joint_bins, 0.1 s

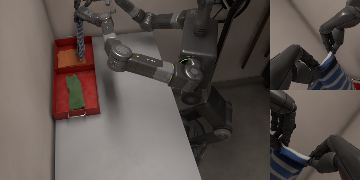R joints 62 18 -13 80 41 -59 -6, 707 -190 325, 59 27 -76, 71 26 65, 0, tips 16 38 125, 23 52 126, 4 52 128, -12 47 121, -28 49 109. L joints 109 9 -103 78 30 -44 86, 660 -104 326, 60 -25 -76, -70 28 -65, 0, tips 17 -39 124, 22 -54 127, 4 -53 125, -13 -47 121, -28 -49 109. Torso joints 309. Base. Camera 99 1028 1234, 13 -60 -79, -98 -21 0

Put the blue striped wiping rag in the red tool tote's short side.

126 130 129 133 128 126 130 0 128 128 128 128 128 128 128 128 128 128 128 128 128 128 128 131 127 126 132 130 124 131 0 128 128 128 128 128 128 128 128 128 128 128 128 128 128 128 129 128 128 128
